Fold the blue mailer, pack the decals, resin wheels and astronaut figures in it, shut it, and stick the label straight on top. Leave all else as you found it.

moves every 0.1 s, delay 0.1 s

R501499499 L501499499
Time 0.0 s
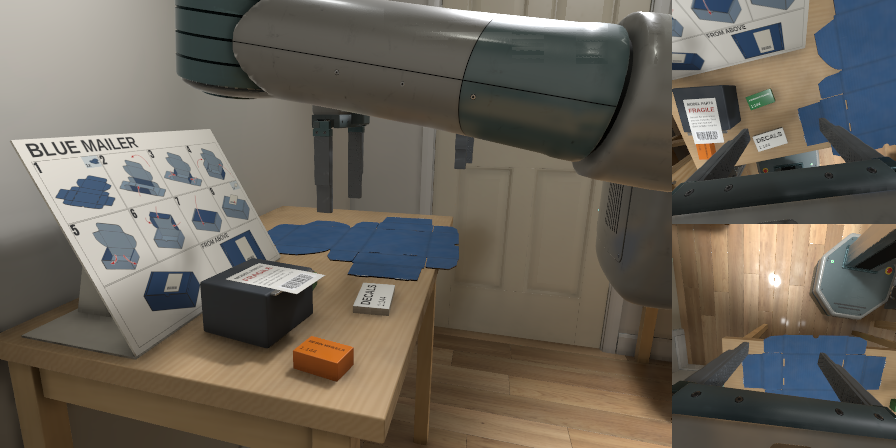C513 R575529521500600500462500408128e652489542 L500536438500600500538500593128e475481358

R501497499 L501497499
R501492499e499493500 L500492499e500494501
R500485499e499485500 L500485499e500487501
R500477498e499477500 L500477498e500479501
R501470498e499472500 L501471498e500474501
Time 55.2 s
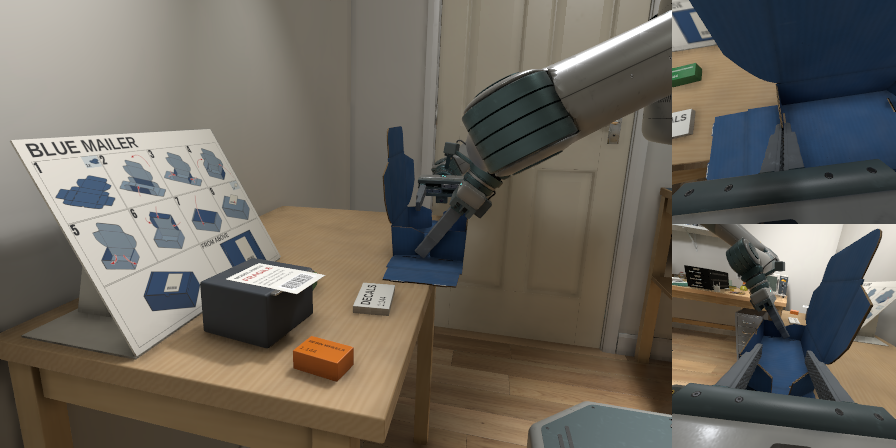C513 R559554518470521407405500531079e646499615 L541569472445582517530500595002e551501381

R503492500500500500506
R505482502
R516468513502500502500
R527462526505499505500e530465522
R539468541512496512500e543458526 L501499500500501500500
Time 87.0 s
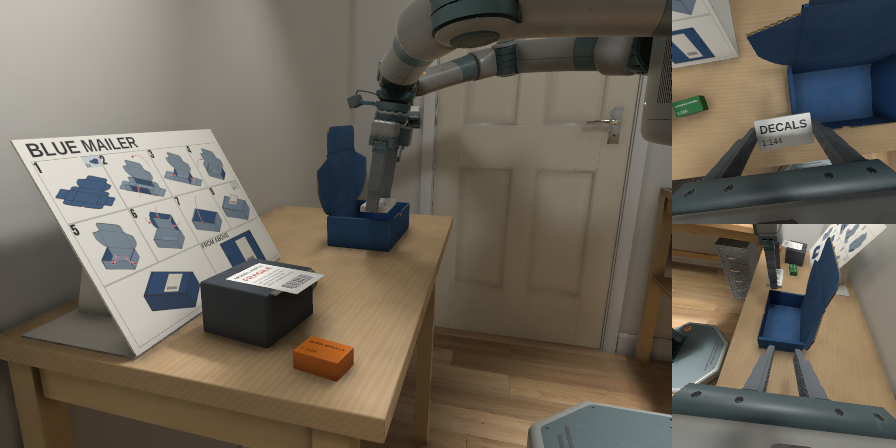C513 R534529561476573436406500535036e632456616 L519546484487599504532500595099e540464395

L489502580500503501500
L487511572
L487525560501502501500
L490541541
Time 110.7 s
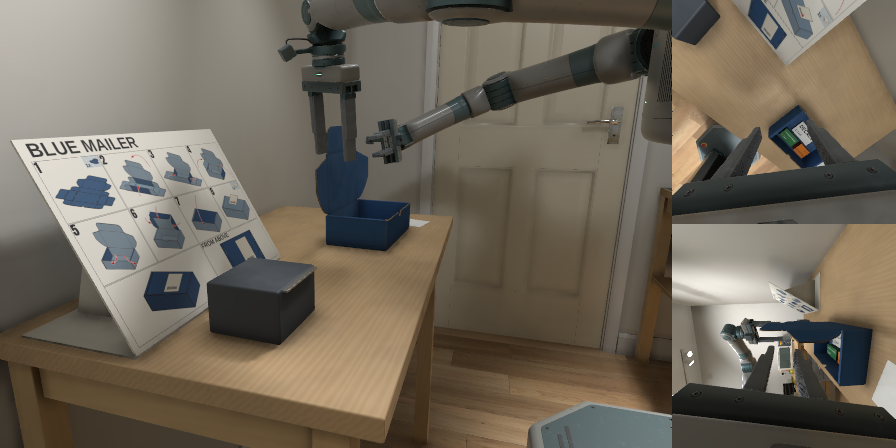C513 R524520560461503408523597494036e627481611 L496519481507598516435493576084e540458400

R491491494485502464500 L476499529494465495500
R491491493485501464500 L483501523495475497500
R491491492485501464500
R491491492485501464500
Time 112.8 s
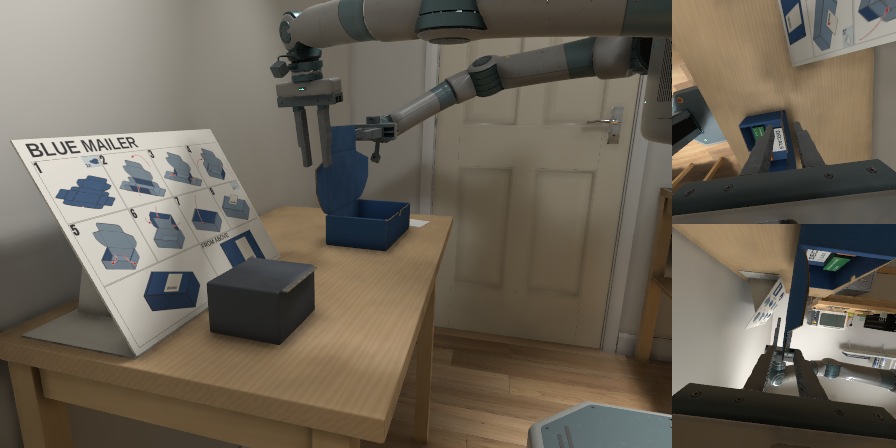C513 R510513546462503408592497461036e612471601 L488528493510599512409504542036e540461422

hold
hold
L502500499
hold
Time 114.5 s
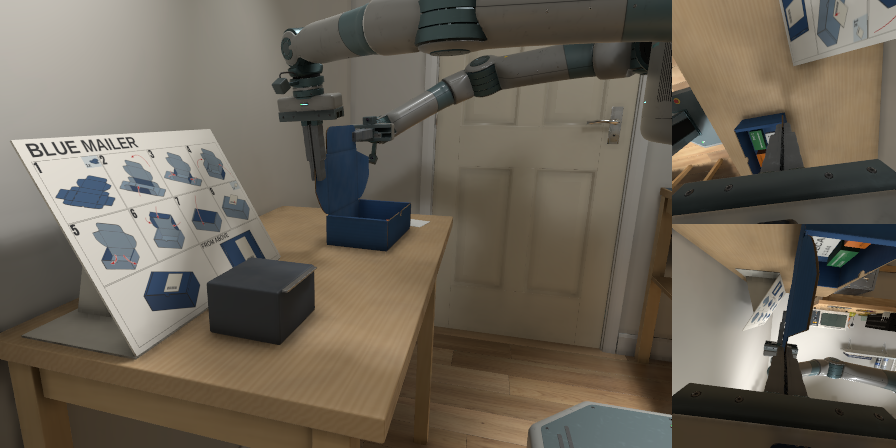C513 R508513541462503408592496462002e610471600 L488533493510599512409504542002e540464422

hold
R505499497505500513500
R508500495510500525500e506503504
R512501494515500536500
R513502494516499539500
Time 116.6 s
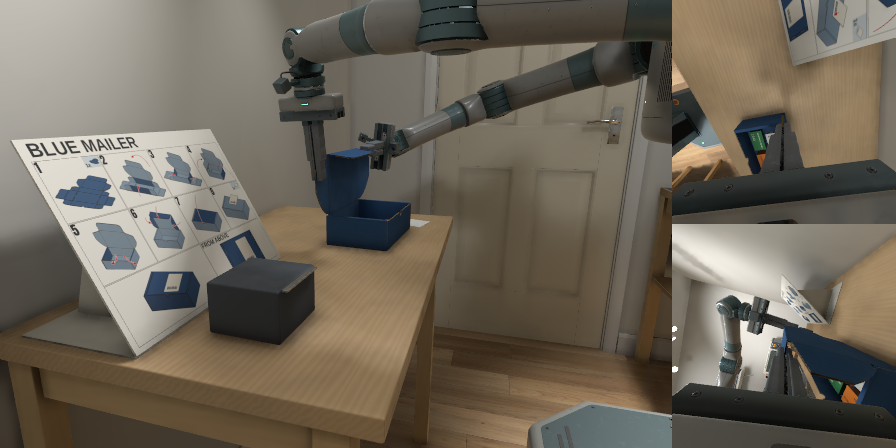C513 R516522538459501409490599505002e622488606 L489533493509599512410503543002e540464421

R503498500497498486538e491489497
R504494503491498473500
R504487509487499463500
R506485516486500461500
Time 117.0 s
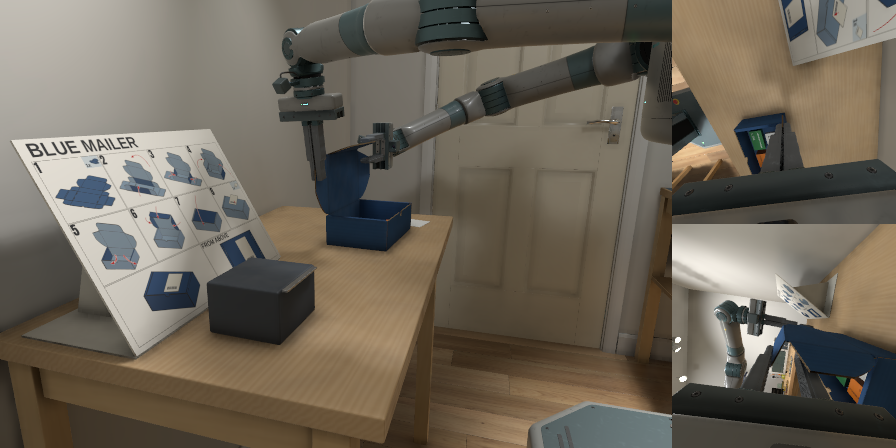C513 R516521538461502408507600499040e621486606 L488533493510599512409504542002e540464421

R510482529488500469500
R513482539e507483508
R511482538501500503500
R508485530509499521500
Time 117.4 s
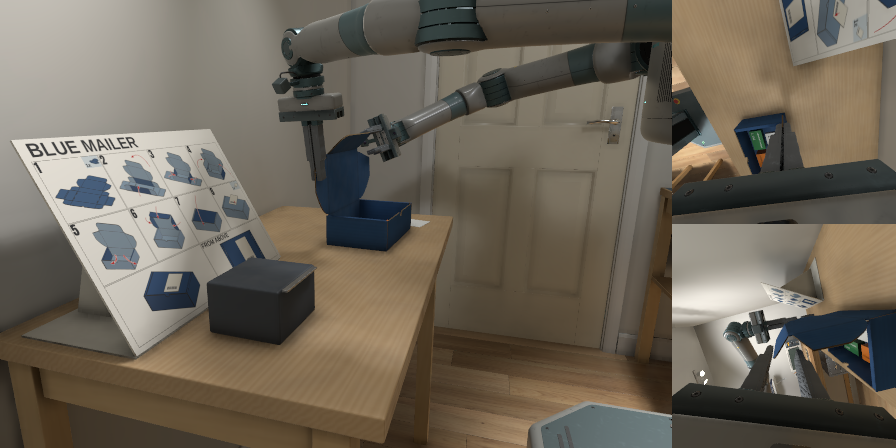C513 R519516548461503408538592487040e623479609 L489533493510599512409504542002e540464422

R505487520515499534500
R503488516517498539500
R503490513520495538500
R503492510523492534500
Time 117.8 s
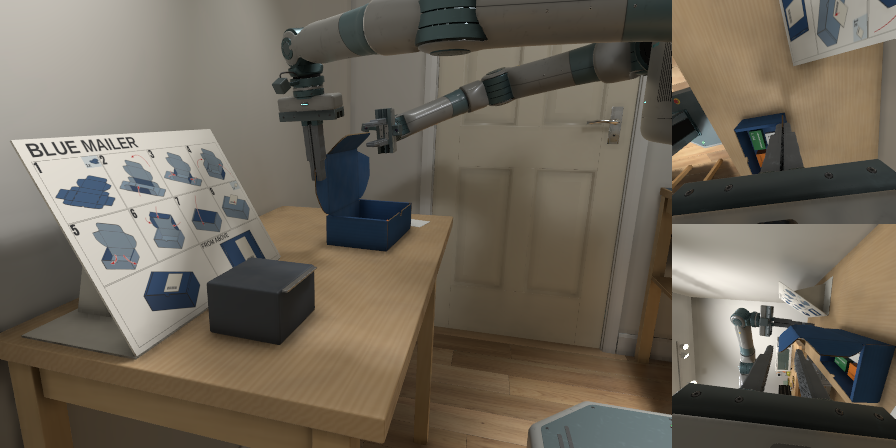C513 R520512555461504408504600502040e626478611 L489533493510599512409504542002e540464422

R502496504528487526500e480478490
R502500499532483518500e471466484
R502504497536480511500
R503505497539479509500
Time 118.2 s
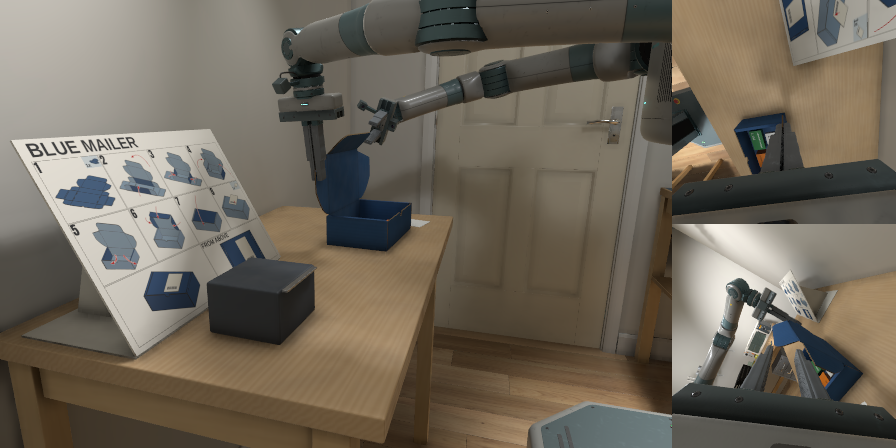C513 R521511557472523407473591531040e623472610 L489533493510599512409504542002e540464422

R503506499540480508500
R503505501540480508500
R502505502539480508500
R501504503539480508500
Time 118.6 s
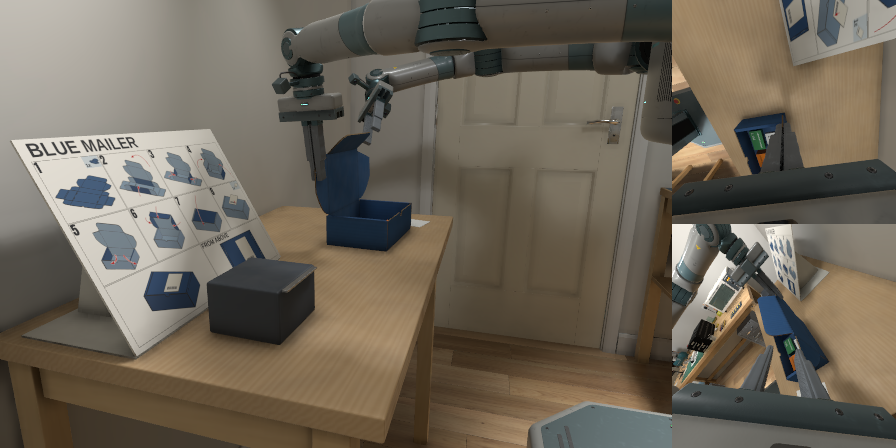C513 R522514557488560421455568558040e614457604 L489533493510599512409504542002e540464422

R500503504539480508500e477451469
R499502505540480508500e481451468
R499501505540479508500
R498503505539480508500e485465470
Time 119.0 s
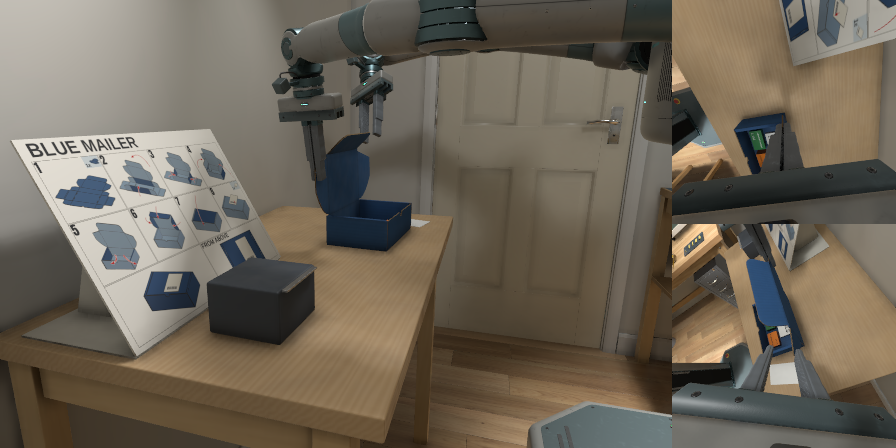C513 R521515558496587451436535568040e609441596 L489533493510599512409504542002e540464422

R498515503533483507500e484480474
R497530501526487506500e483500481
R497544498516492503500e484520489
R497547496
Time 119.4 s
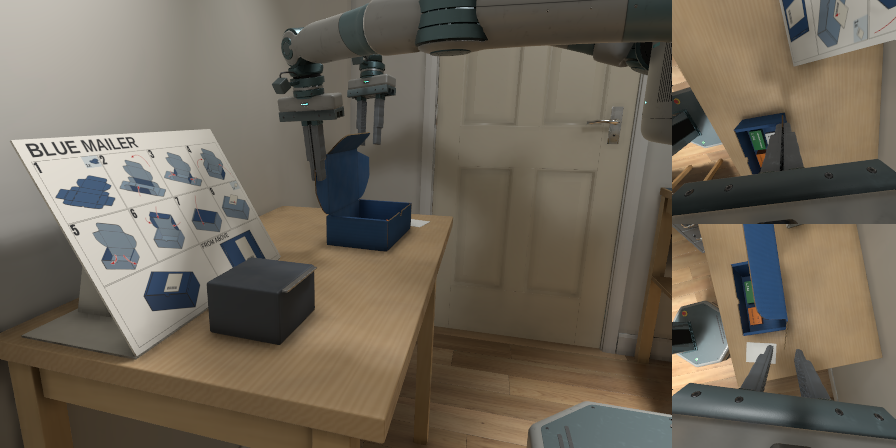C513 R520521559495599485422506562040e605431588 L489533493510599512409504542002e540464422

R499536496503498501500
hold
hold
hold
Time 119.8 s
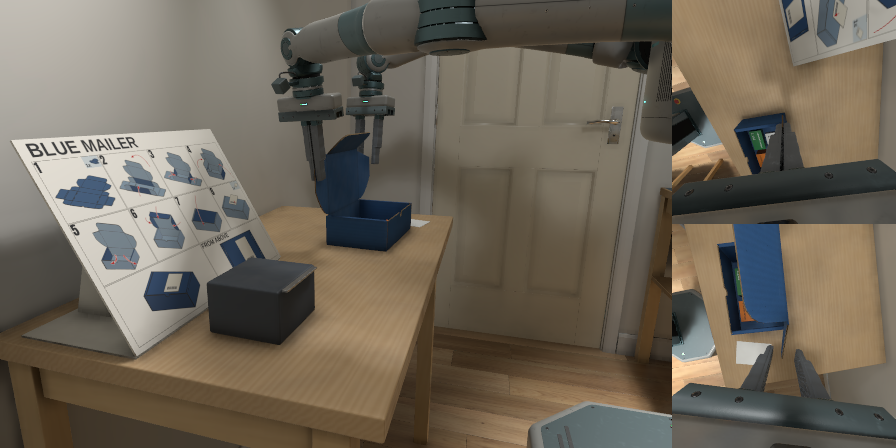C513 R519532559495599489420502560040e602438587 L488533493510599512409504542002e540464422

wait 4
R501499500
hold
hold
R501499500500500500460
hold
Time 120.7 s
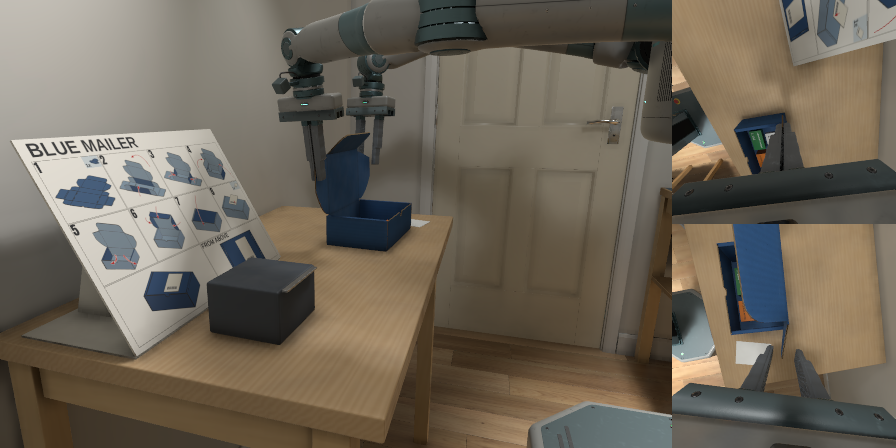C513 R519532559495599489420502560040e602438587 L489533493510599512409504542002e540464422

hold
hold
hold
hold
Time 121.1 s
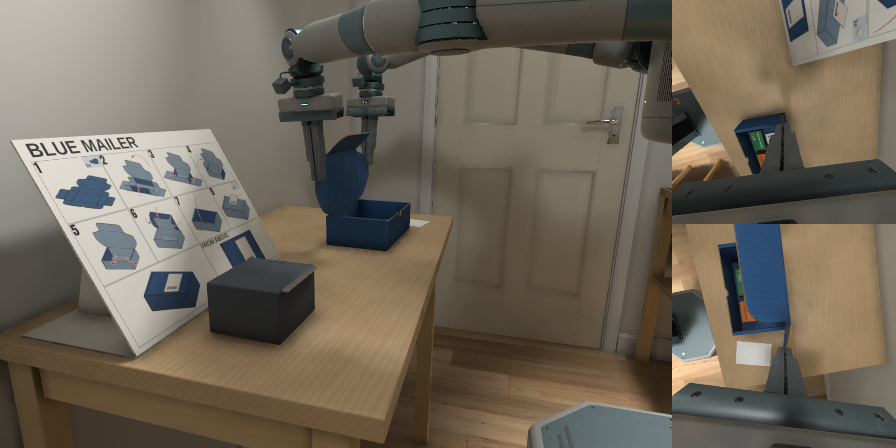C513 R519532559495599489420503560002e602438587 L488533493510599512409504542002e540464421

R504499497501511500500 L507498497500488500500
R507499494502521501500e502496501 L511498496499476500500
R510499491502530501500e504495503 L516498496499466500500
R510499489502533501500e503493500 L517498497499463500500
R509499488502534501500e500493497 L518498499499462500500
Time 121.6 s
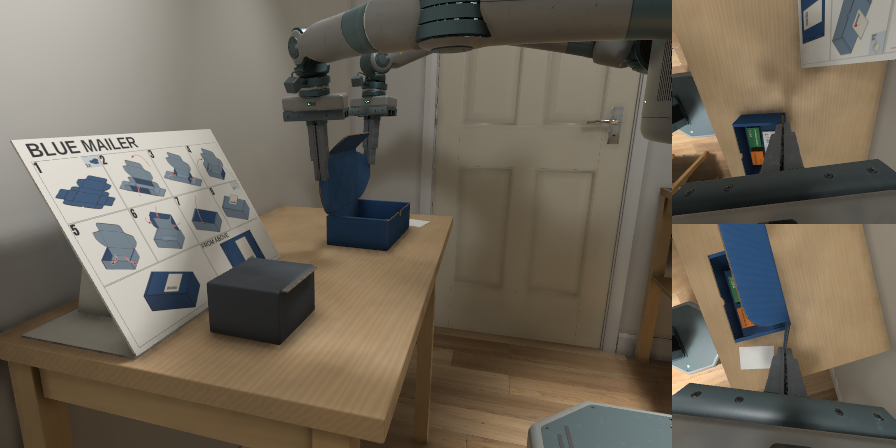C513 R521532557493599491432502573002e603436588 L491533492506599513403503523002e540463416

R508499487502534502500e499495497 L518498500499461501500
R508500486502534503500e499493496 L519498501500461501500
R509501485503533504500e498496496 L519499503500461502500
R508501485503533506500e497496495 L520500504501461502500e500492493
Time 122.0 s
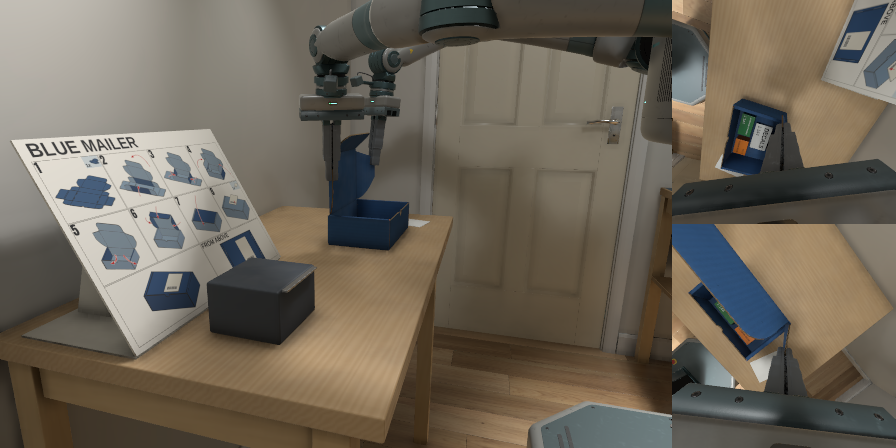C513 R523532553489599496464500593002e604433588 L496533492498599514402501481002e539462408

R508503484503532508500e497501497 L520501505502462503500
R508504484503532510500e497501497 L521502506504462505500
R509506483504531513500e496499494 L521503506505463506500
R510508483504529516500e495503495 L522505507508464508500
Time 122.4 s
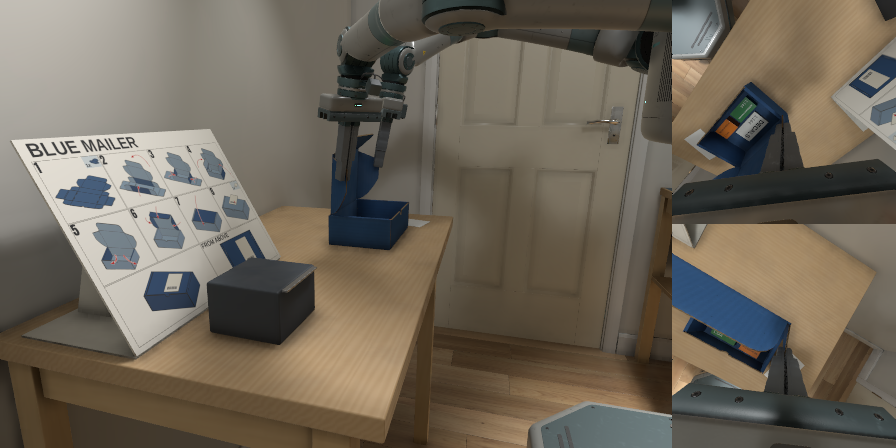C513 R526533548482598503500496600002e604432588 L502534493487598514419497441002e540459404

R510510484505528519500e493507494 L522507507510466510500
R510513485505525522500 L522509506513468512500
R511515486505522524500 L522512505515471514500
R513519489507514527500e485525490 L522517502516478519500
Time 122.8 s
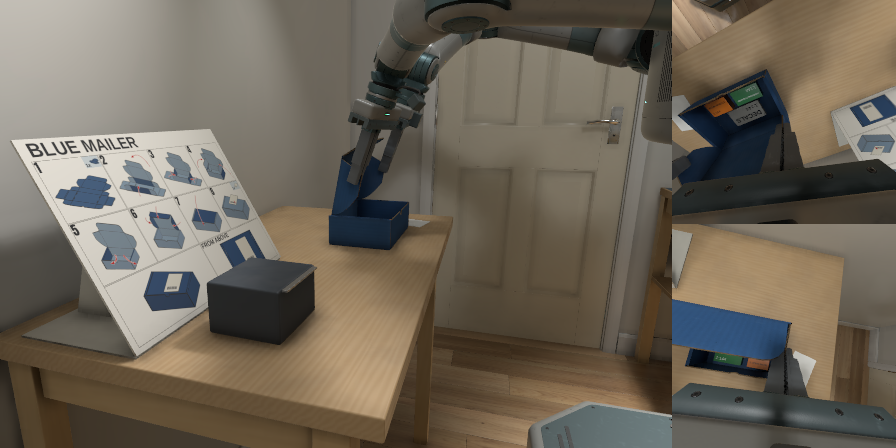C513 R529536543467593515533496594002e604433587 L508536495468593515448496415002e540459402

R515523491511507529500e485544497 L521522498517486524500
R515525494514500529500e484555497 L519526494515496528500
R514525496515496527500e483557492 L517527493513503529500
R510518498512496518500e487540491 L513521494508505521500
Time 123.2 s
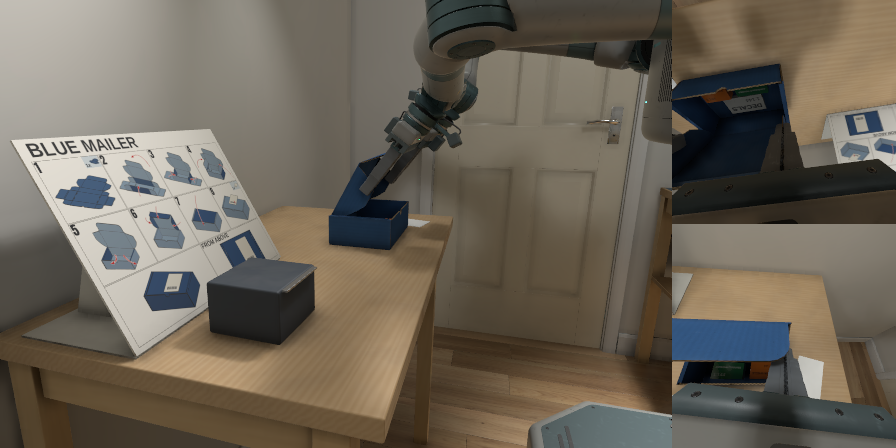C513 R533542540441576528543501590002e600444587 L514542495440577522466501406002e540469399

hold
R502504500504500502500
L504503500500502499500
hold
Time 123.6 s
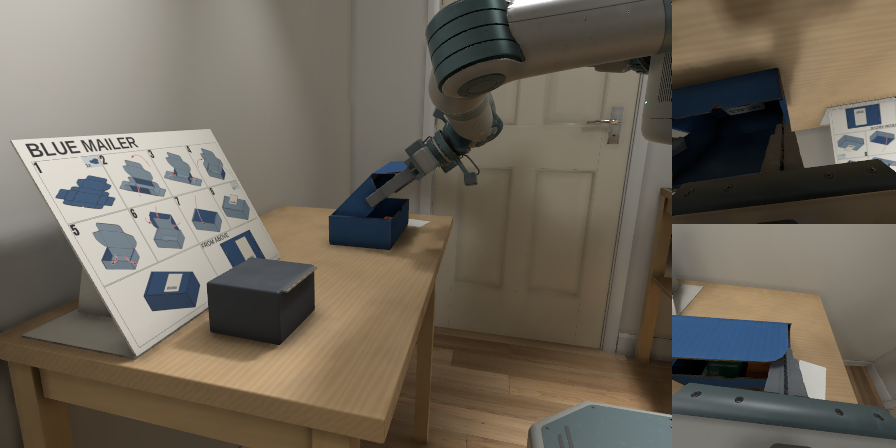C513 R535546539428562531540500592002e597454585 L516546494427562529464501407002e541478397

hold
hold
R509497498502501498540
R518492497502501498540
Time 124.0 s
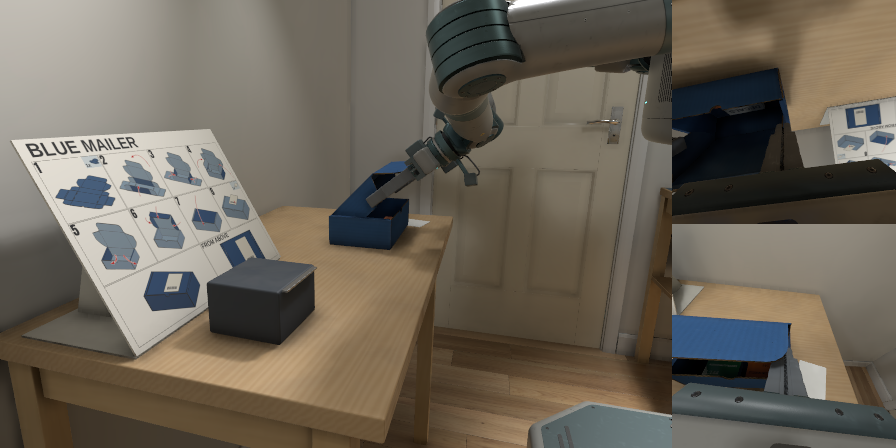C513 R535546539428562531540500592005e597454585 L516546494427562529464501407002e541479397

R530488509502500498532 L502502499
R535486525502499498500e528500536
R532482535505493494500e543497551
R523477534509487488500e548489552
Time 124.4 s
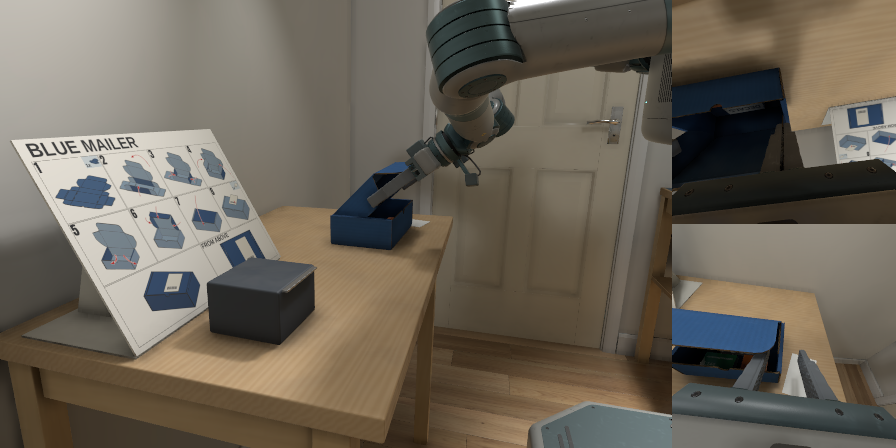C513 R544543542429563532539497592052e600453589 L517546494428562531462501408002e541478397

R511470523513480482500e541472537
R503467510516475478500e529455519
R497464501517472476500e520452507
R495464496518471475500e512448497
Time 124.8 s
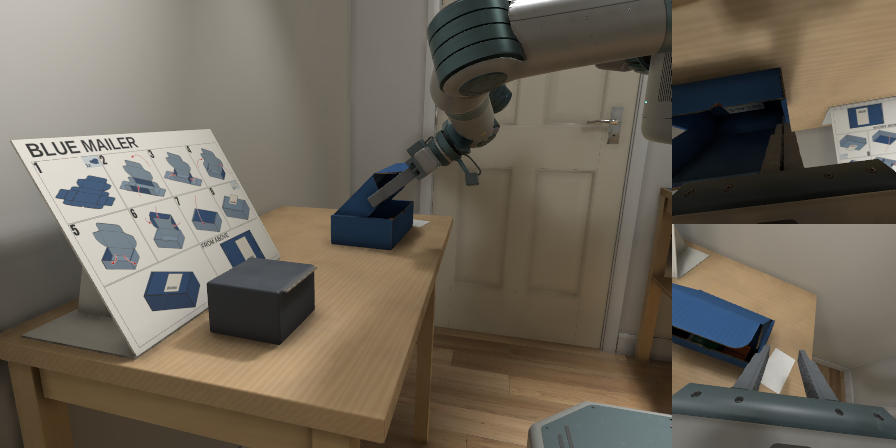C513 R548534550436572527516478596052e614446602 L517546494428562530462501407002e541478397

R493466492517470475500
R491471487517468476500
R486478477515466479500
R481486467514464481500e482468467
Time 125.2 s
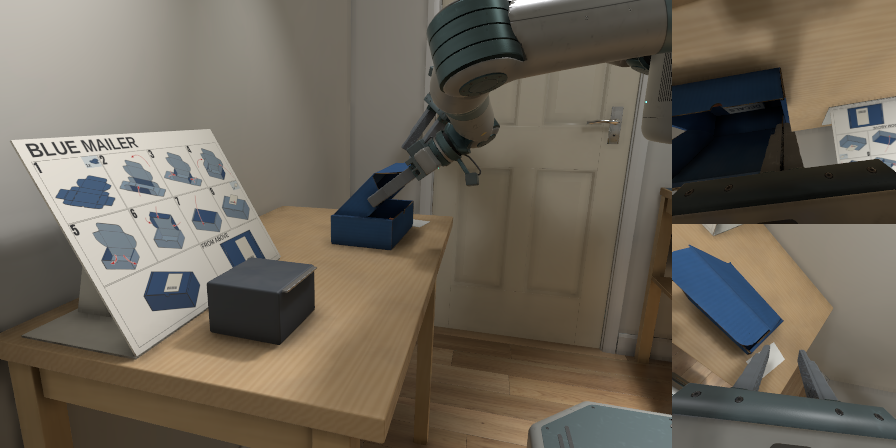C513 R545524548449583522475461589052e616430599 L517546494428562530462501408002e541478397

R477492459512463483500e475478462
R475496454511462484500e471485459
R474498452510461485500e470492459
R475501453509463485500
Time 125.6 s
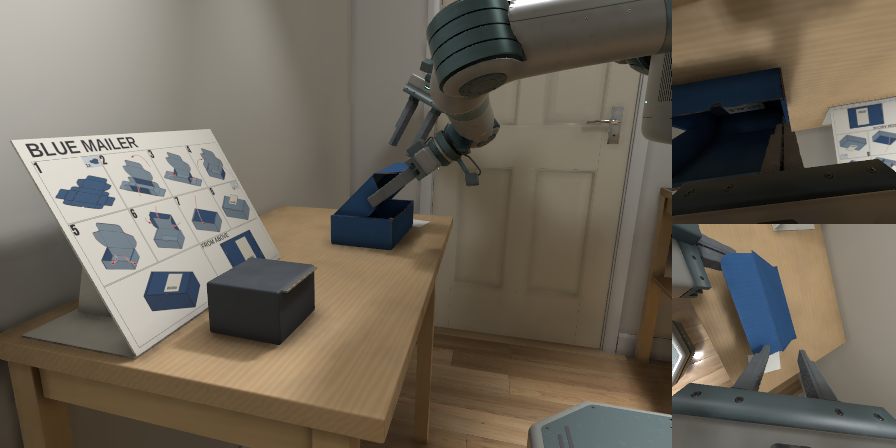C513 R538521535459590515435460564052e610420588 L517546494428562530462501408002e541478397

R481512464507471489500
R488521477505481493500
R495520489502490497500
hold
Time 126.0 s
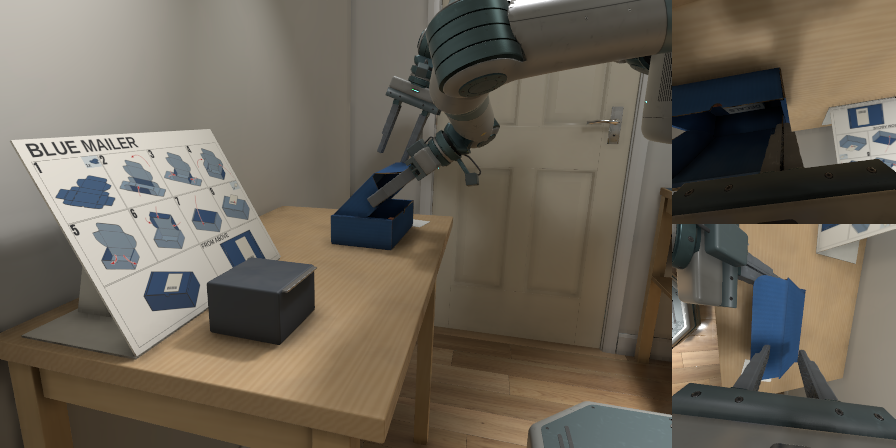C513 R531525524467594510414465538052e601421577 L517546494428562531462501408002e541478397

R500505499
hold
hold
hold
L510496496500500498540
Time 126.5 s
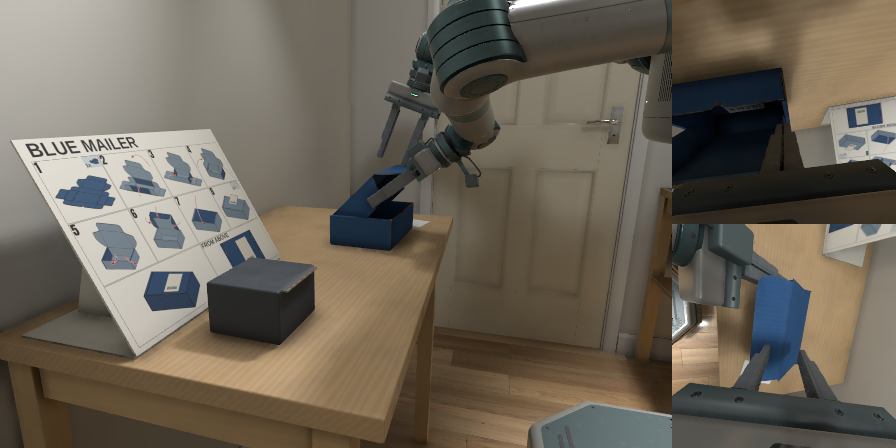C513 R531527523467594510413466535052e599423576 L517547494427561530462500407002e541479397

L518491488500500498540
L515487470500500498540
L502487453499500497528
L478488455499501490500e509473442
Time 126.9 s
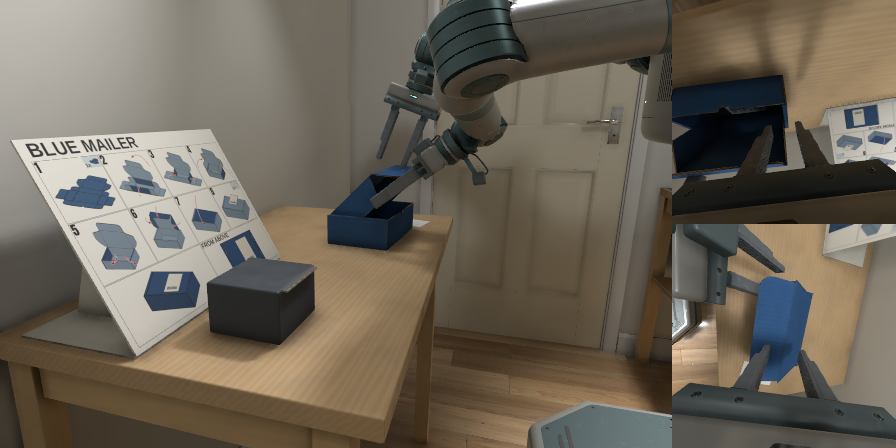C513 R531528523467594509413466535052e599424576 L521545491428562530462501407044e542478394

L458488470500502482500e508460450
L445486493500503475500e503453474
Re499503500 L442486511501503471500e498465498
L450490530500504470500e492479526
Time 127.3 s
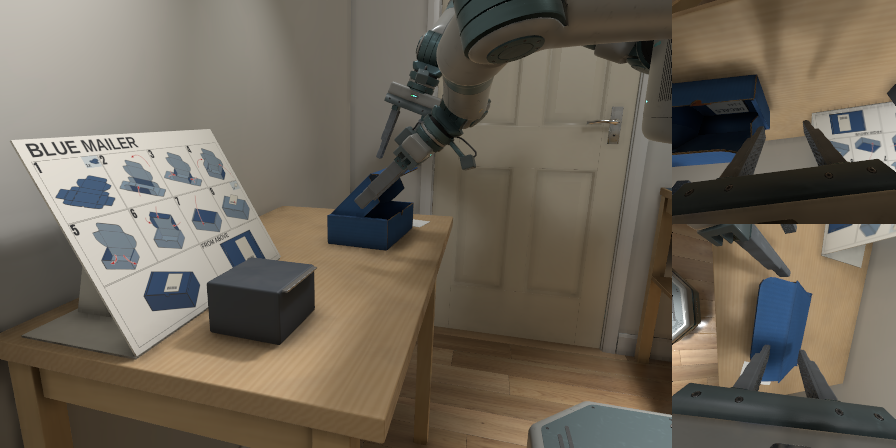C513 R531527523467594510413465536052e599424576 L510542479439573530461506408070e544468378

Re499502500 L460497545499504471500e488492552
L473505556498505473500
L482510561497504475500
L489514561496504478500
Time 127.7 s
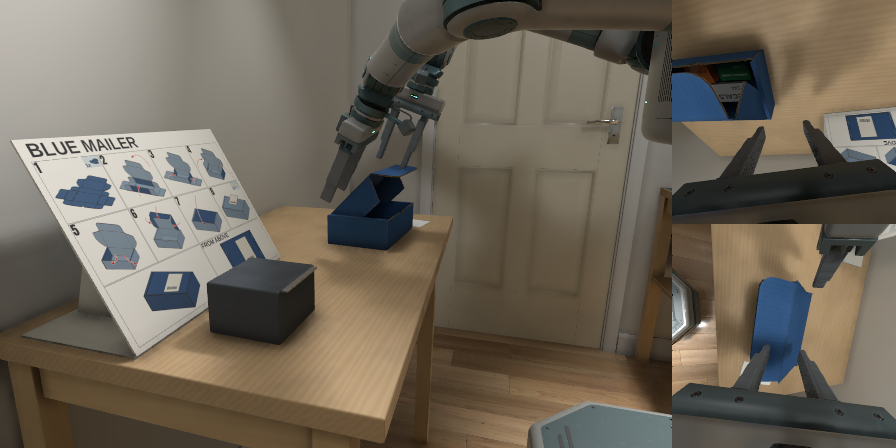C513 R531528523467594510413466536052e599424576 L495541491467589531461517410070e541463390

L495515556496504481500
L498515549496504484500
L499515543496503486500
L503517542497502489500
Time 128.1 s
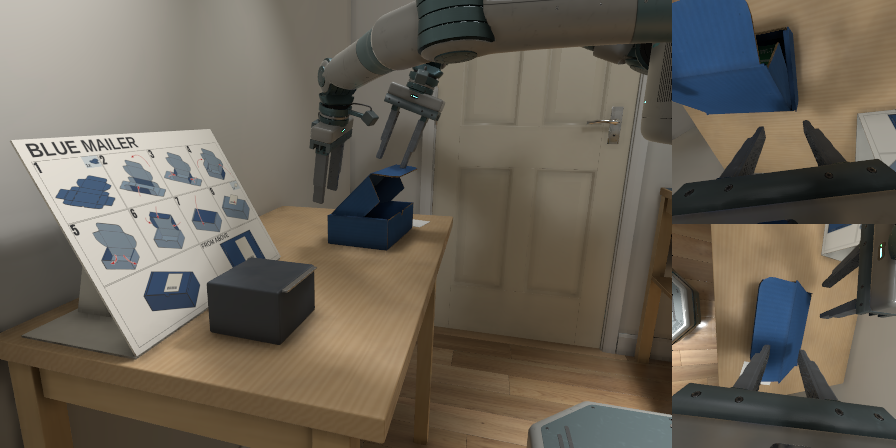C513 R531528523467594509413466536052e599424576 L491545509491596528461522410070e540467417

L514528543498502492500
L525538541499501495500
L528543530
L523538517
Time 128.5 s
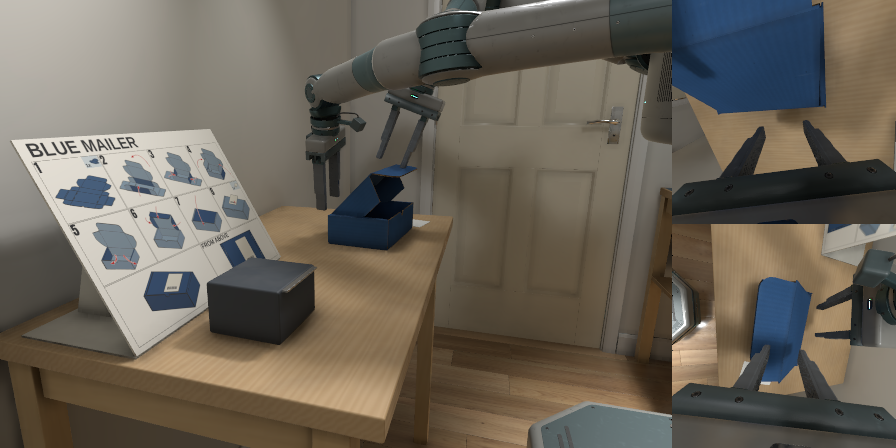C513 R531528523467594509413466536052e599424576 L494553523503597525462524411070e545474440

L514525506
hold
hold
hold
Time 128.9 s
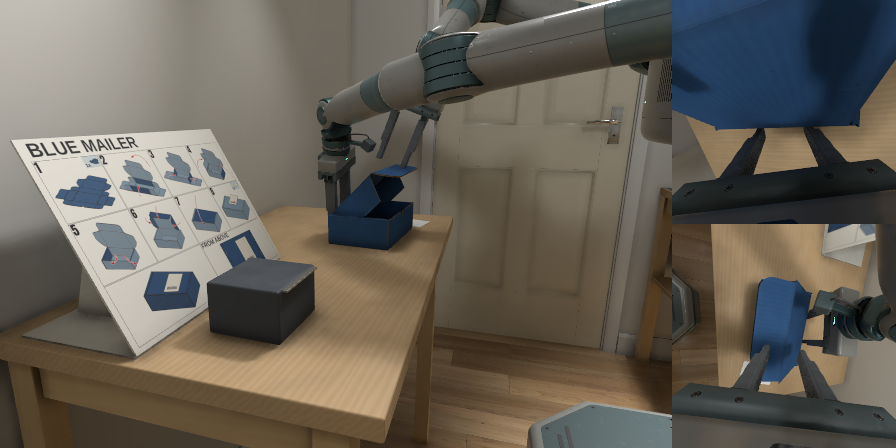C513 R531528523467594510413466536052e599424576 L500564528503597525462524411070e547480443

R502505500500501500500
R504511500
R505516500
R505518500500501500500
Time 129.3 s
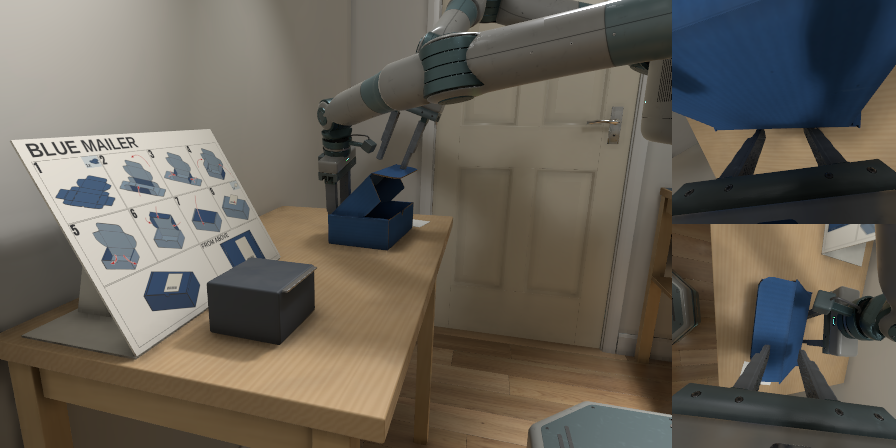C513 R531529524467594510413465536052e599424576 L500564528503597525462524411070e547480443

R503519501
R500520502e493513497
R498521502
R496520502
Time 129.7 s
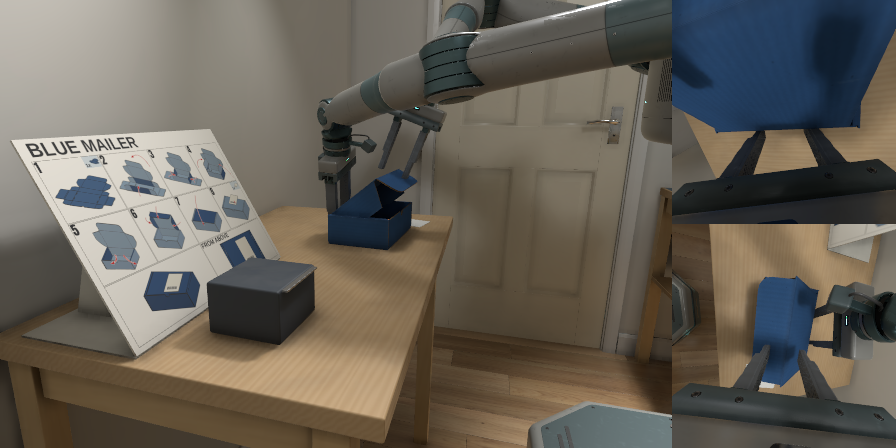C513 R532535524467594510414466537052e598428576 L500564528503597525462524411070e547480443

R496520502
R495520502
R496521502
R497521502e494524502
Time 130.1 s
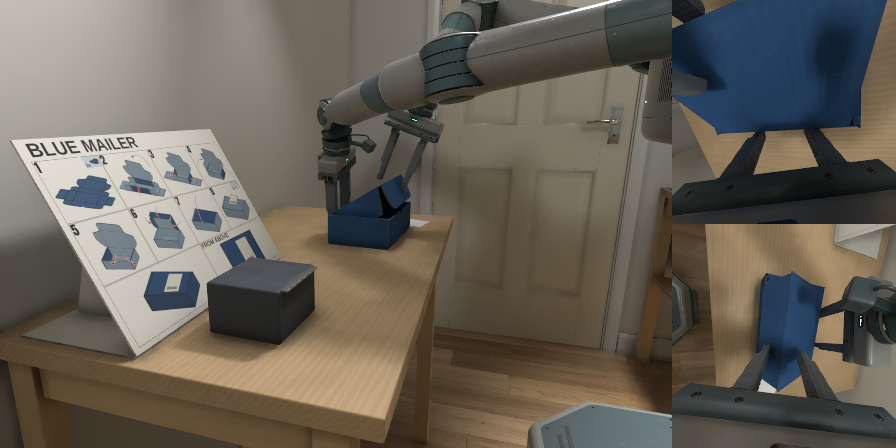C513 R532541524468594510413466537052e596432576 L500564528503597525462524411070e547480443

R500521500e495529505
R503519500e497528507
R503513500
hold
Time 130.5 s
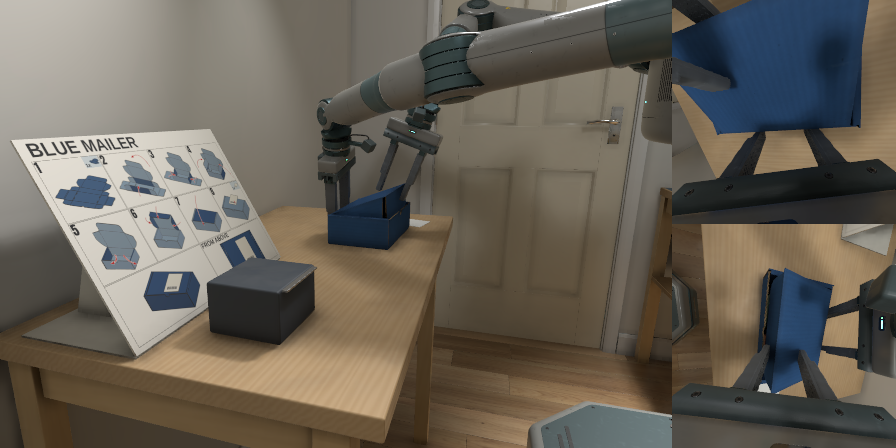C513 R532548524468594509413467537052e595439577 L500564528503597525462524411070e547480443

hold
hold
hold
R498499502501499500506 L490487484
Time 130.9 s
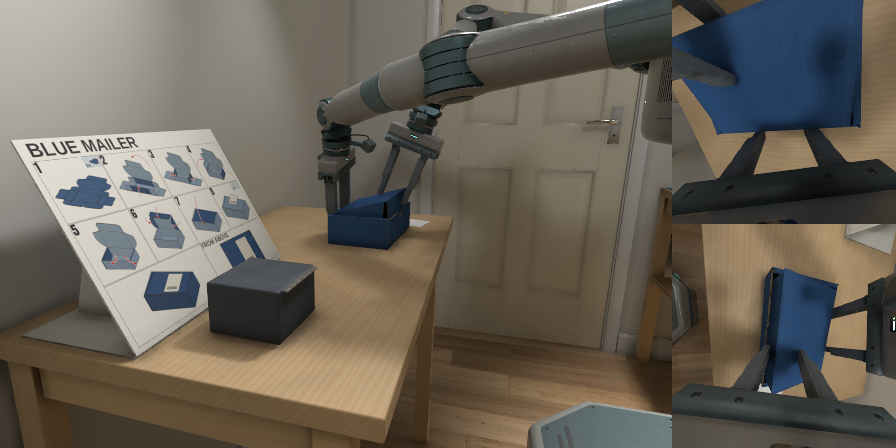C513 R532550524467594509413466537052e594441578 L500564528503597525462524411070e547480443

R498499503501498500500 L478475468
R498499503500498500500 L471462452
R500499502500497499500 L473457445499502501500
R501499501498498494500 L481457440497506505500
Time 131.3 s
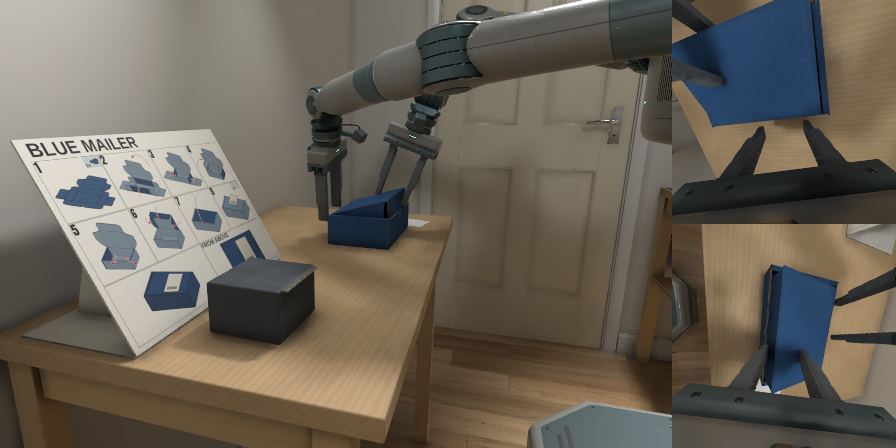C513 R532550525468594509413467535058e595441578 L493556518503597525462524411070e545477437

R502498500496499489500 L487459438494511509500
R502498499494500486500 L494466439491517515500
R503499498494501485500 L500472442489522519500
R503500498494501484500 L504476445487524521500
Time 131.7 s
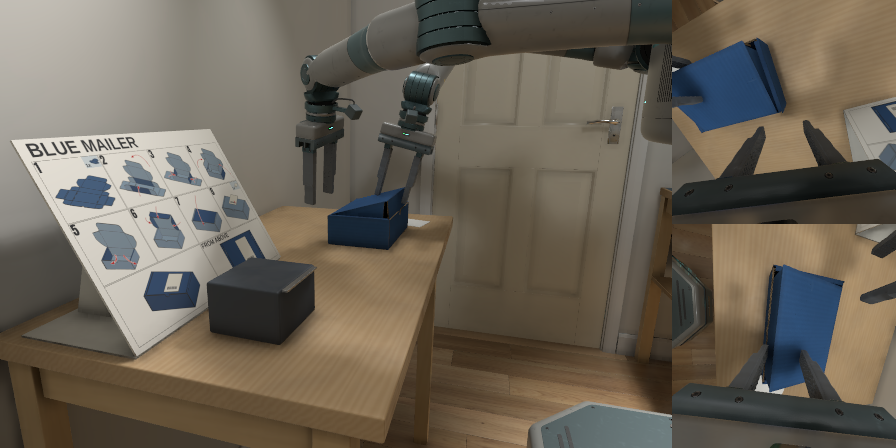C513 R532550525479598505409478535058e595442579 L488544499494598519449513415070e540467419

R504502498494501484500 L506478449487524520500
R504505498493500483500 L505484464491517514500
R504507499493500484500 L503491480495510508500
R504510499494500486500
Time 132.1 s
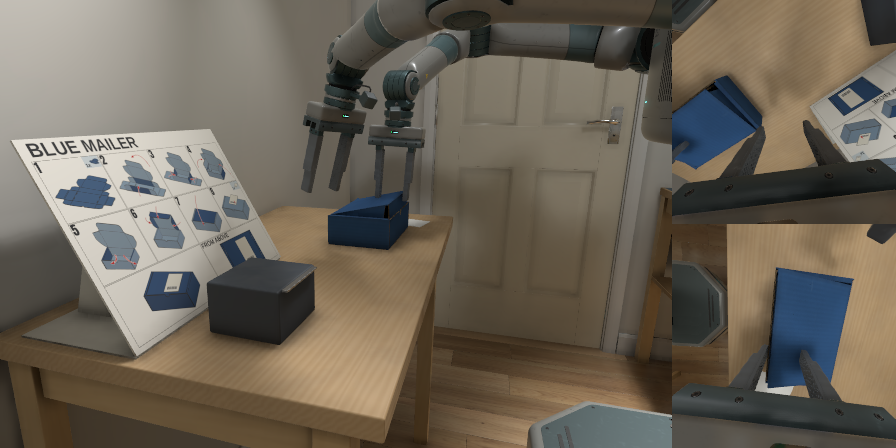C513 R532550525497600498407498537058e594446578 L489537484477597510429491430070e540458401

R504512500495500488500
R504515500
R503515500
R503512500
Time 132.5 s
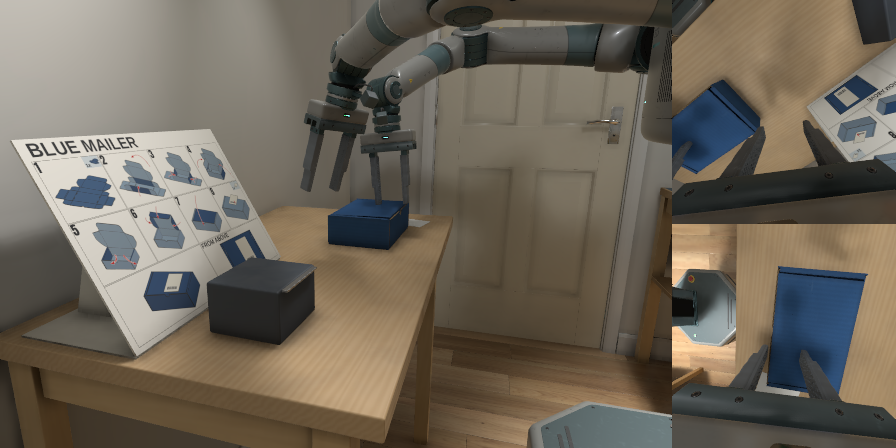C513 R533554525509599492408511537059e591453576 L489537483476597510428489431070e540457399

R503508500
hold
hold
hold
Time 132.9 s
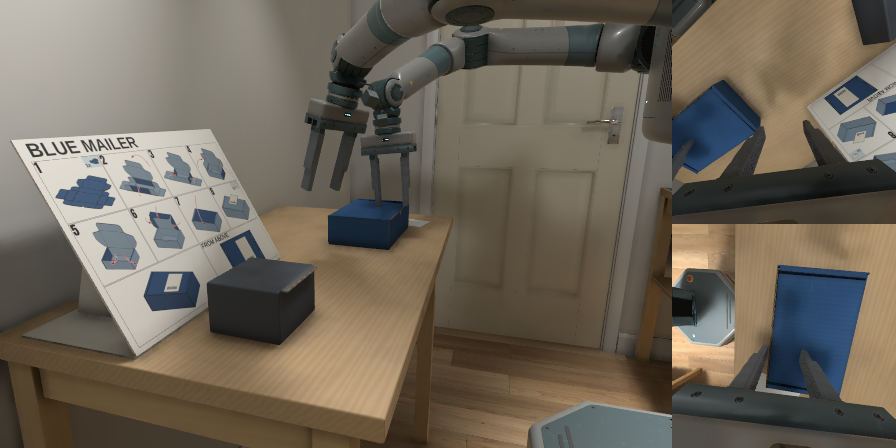C513 R533555525508599493408510537058e591454576 L490537483476597510428489431070e540457400

hold
L500500501
L499500502
hold
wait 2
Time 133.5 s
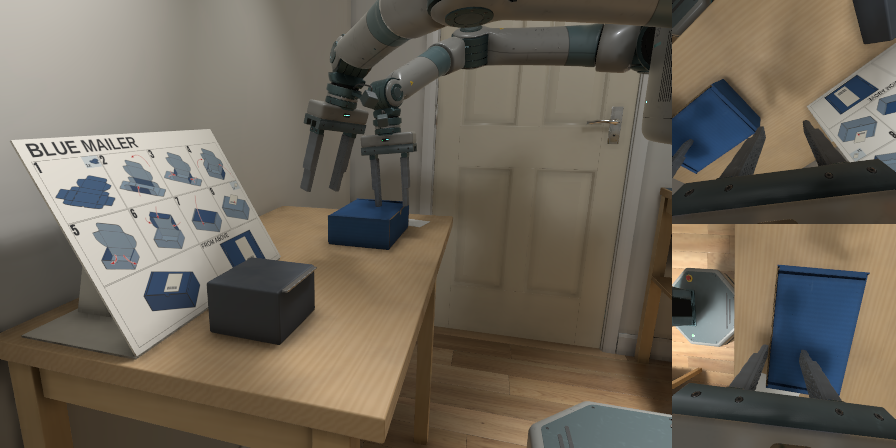C513 R533555525508599493408510537058e591454576 L489537483476597510428489431070e540457400

R503491505499496498482 L514499498495514503476e501492497
R503478510500490499500 L527499495490528507500e501488494
R502474519501482500500 L538499494486540510500
R502477526502475502500e507487509 L543497493484544512500
